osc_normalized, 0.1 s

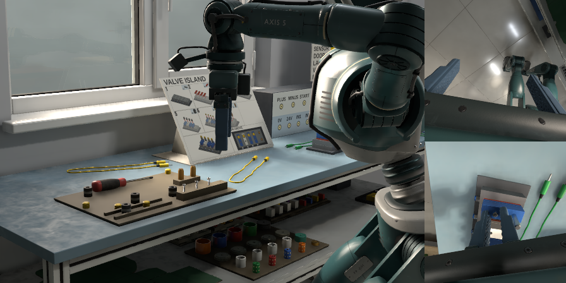R 34 -694 86, 0 0 -100, 96 -27 0, 17. L 348 370 259, 0 0 -100, 0 -100 0, 110. Base. Camera 287 1441 475, 7 -98 -21, -100 -8 1

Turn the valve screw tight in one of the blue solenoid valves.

[0.000, 0.000, 0.000, 0.007, 0.006, 0.236, 1.00, 0.000, 0.000, 0.000, 0.000, 0.000, 0.000, -1.00, 0.000, 0.000, 0.000]
